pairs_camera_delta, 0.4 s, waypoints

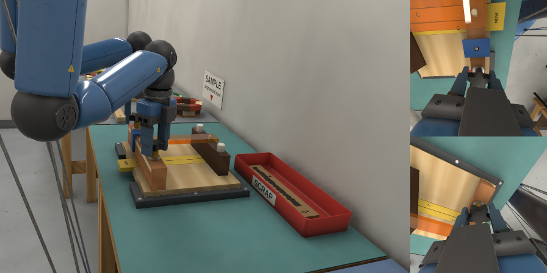R -125 28 885, -10 94 33, -56 22 -80, 47. L -206 -50 1083, -9 94 33, -99 -4 -15, 46. Base. Camera 1326, 10 -94 -33

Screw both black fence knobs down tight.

R: position x=+1 y=+0 z=+0 rotation rx=-5.0 ry=+48.3 rz=+17.1 grip=-14 | L: position x=-1 y=-1 z=+2 rotation rx=-4.7 ry=+47.8 rz=+17.4 grip=-12 | base forward=+0 left=+0 turn_left=+0.0
